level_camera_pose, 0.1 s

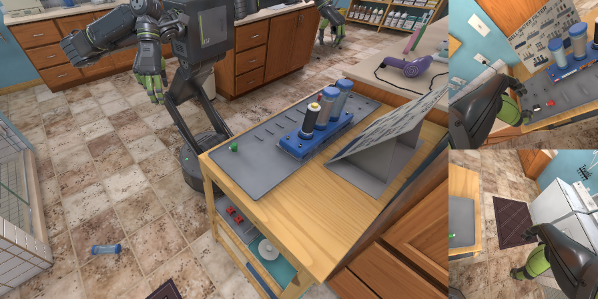R -203 320 586, 0 100 8, -3 8 -100, 76, tips 15 1 124, 24 92 126, 6 92 125, -10 40 66, -21 40 59. L 449 331 993, 3 100 -3, -69 4 72, 41, tips 15 -19 124, 23 -74 126, 6 -75 126, -10 -40 66, -22 -39 60. Base. Camera 1379, -2 70 71, 100 3 0
R449580397500600508497508400076t500500500i500500500m500500500r500500500l500500500 L612583498503600497431504572041t500500500i500500500m500500500r500500500l500500500 B500500500

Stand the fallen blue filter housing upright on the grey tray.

R449580397501600508497508400076i501501500 Lt500501500i500499500l500500499 B472445515
